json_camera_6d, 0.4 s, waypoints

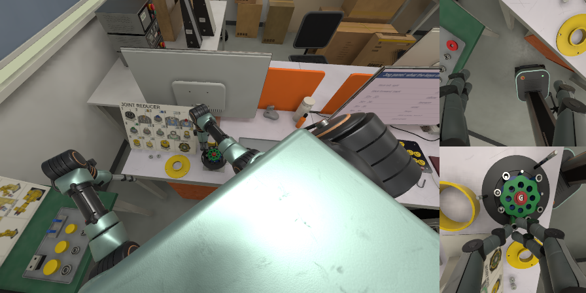R -76 4 857, 4 61 79, -2 79 -61, 0, tips 0 -8 146, 12 12 148, -12 5 145. L -430 169 643, 0 49 87, 88 -41 23, 126, tips 0 75 145, 12 -74 147, -12 -74 147. Base. Camera 886, 0 -49 -87
{"right": {"position": [-0.076, 0.004, 0.857], "rotation": [0.999, -0.007, -0.047, -0.023, 0.794, -0.607], "gripper": 0.000, "thumb": [0.000, -0.008, 0.146], "index": [0.012, 0.012, 0.148], "middle": [-0.012, 0.005, 0.145]}, "left": {"position": [-0.430, 0.169, 0.643], "rotation": [-0.468, -0.768, 0.437, 0.884, -0.407, 0.230], "gripper": 0.126, "thumb": [0.000, 0.075, 0.145], "index": [0.012, -0.074, 0.147], "middle": [-0.012, -0.074, 0.147]}, "base": [0.000, 0.000, 0.000]}

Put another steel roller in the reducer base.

{"right": {"position": [-0.076, 0.007, 0.860], "rotation": [0.999, -0.006, -0.048, -0.024, 0.795, -0.606], "gripper": 0.000, "thumb": [0.000, -0.003, 0.143], "index": [0.012, 0.002, 0.144], "middle": [-0.012, 0.005, 0.145]}, "left": {"position": [-0.429, 0.168, 0.643], "rotation": [-0.468, -0.772, 0.430, 0.884, -0.407, 0.231], "gripper": 0.126, "thumb": [0.000, 0.075, 0.145], "index": [0.012, -0.074, 0.147], "middle": [-0.012, -0.074, 0.147]}, "base": [0.000, 0.000, 0.000]}
